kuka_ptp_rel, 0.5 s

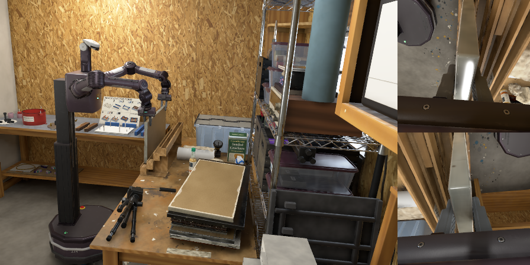R joints 122 51 -122 101 -61 29 60, 520 -199 326, 4 34 -94, -99 12 0, 22. L joints 119 41 -132 68 -69 47 20, 583 310 327, -4 -34 -94, 99 -12 0, 22. Torso joints 837. Base. Camera 777 -2277 861, 4 96 -27, 100 -3 6

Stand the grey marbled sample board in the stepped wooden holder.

R: PTP_REL {A1 -4.11, A2 0.05, A3 -1.60, A4 0.20, A5 4.22, A6 -3.43, A7 -0.23}
R: GRIP(0.5)
L: PTP_REL {A1 -4.58, A2 1.28, A3 1.14, A4 0.73, A5 3.98, A6 -3.05, A7 1.33}
L: GRIP(0.0)
SET_torso({t1 1.3})
